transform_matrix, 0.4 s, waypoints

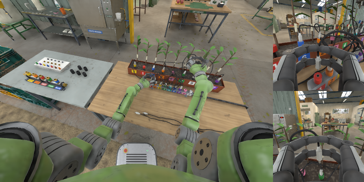R 680 -424 1110, 99 -12 4, -12 -99 1, 0, tips 18 -6 130, 18 4 130, -18 12 129, -18 -10 128. L 682 -151 924, 68 -74 0, -74 -68 0, 0, tips 17 7 129, 18 -6 131, -18 -12 129, -18 12 127. Base. Head 0 55. Camera 106 -1 1521, 57 0 -82, 0 -100 0
right matrix: -0.039 -0.124 0.992 0.680 0.019 -0.992 -0.123 -0.424 0.999 0.014 0.041 1.110; gripper: 0.000; thumb: 0.018 -0.006 0.130; index: 0.018 0.004 0.130; middle: -0.018 0.012 0.129; ring: -0.018 -0.010 0.128
left matrix: 0.001 -0.738 0.675 0.682 -0.004 -0.675 -0.738 -0.151 1.000 -0.002 -0.004 0.924; gripper: 0.000; thumb: 0.017 0.007 0.129; index: 0.018 -0.006 0.131; middle: -0.018 -0.012 0.129; ring: -0.018 0.012 0.127
base: 0.000 0.000 0.000
head: 0.001 0.958

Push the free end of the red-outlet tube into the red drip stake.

right matrix: -0.035 -0.119 0.992 0.681 0.023 -0.993 -0.118 -0.424 0.999 0.019 0.037 1.110; thumb: 0.019 0.018 0.108; index: 0.018 -0.029 0.093; middle: -0.018 -0.023 0.097; ring: -0.018 0.023 0.098
left matrix: 0.002 -0.738 0.675 0.682 -0.004 -0.675 -0.738 -0.150 1.000 -0.001 -0.004 0.907; thumb: 0.018 -0.017 0.108; index: 0.018 0.029 0.093; middle: -0.018 0.023 0.097; ring: -0.018 -0.021 0.100
base: 0.000 0.000 -0.001
